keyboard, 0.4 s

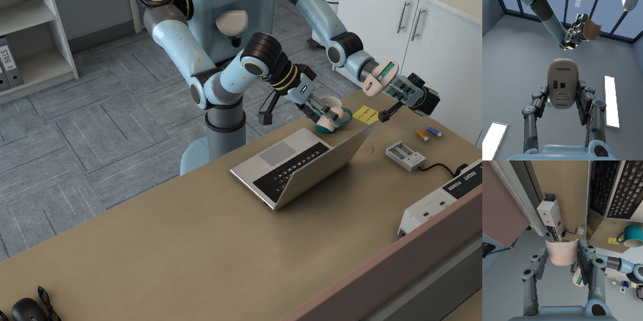R 180 686 830, 66 75 2, -44 36 82, 54. L 341 696 997, -69 -63 -37, 42 8 -91, 49. Camera 1022, -2 70 71, 100 2 0

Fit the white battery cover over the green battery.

R> d71 r29 w77 i16 e1 l3 x2 L> x5
